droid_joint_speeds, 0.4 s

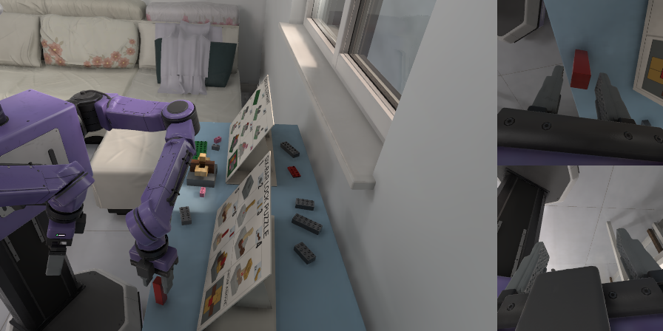R joints 138 20 59 128 -17 -88 61, 265 -82 154, -25 -24 -94, 70 -71 0, 94. L joints 97 17 78 90 68 96 140, 485 -2 86, 0 -1 -100, 99 13 0, 44. Torso joints 641. Base. Camera 853 -363 822, -32 73 -60, 90 44 7

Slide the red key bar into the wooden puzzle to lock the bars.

[0.00, 0.00, 0.00, 0.00, 0.00, 0.00, 0.00, 0.00, 0.00, 0.00, 0.00, 0.00, 0.00, 0.00, 0.00, 0.96, 0.000, 0.000, 0.000, 0.000]
